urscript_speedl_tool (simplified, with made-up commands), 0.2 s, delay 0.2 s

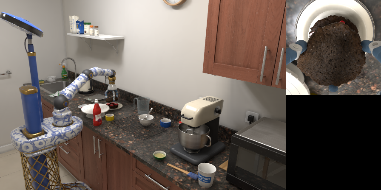R -291 774 2287, -1 100 -2, 99 1 -15, 98, tips 0 -57 147, 49 29 146, -50 29 147. Base. Camera 871, 0 31 95, 100 -1 0

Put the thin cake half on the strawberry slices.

speedl(in_tool([0.004, -0.002, 0.002, 0.00, 0.00, 0.00]), a=5)
rq_move(84)
set_thumb([0.000, 0.000, 0.000])
set_index([0.000, 0.000, 0.000])
set_middle([0.000, 0.000, 0.000])
set_base([0.000, 0.000, 0.00])
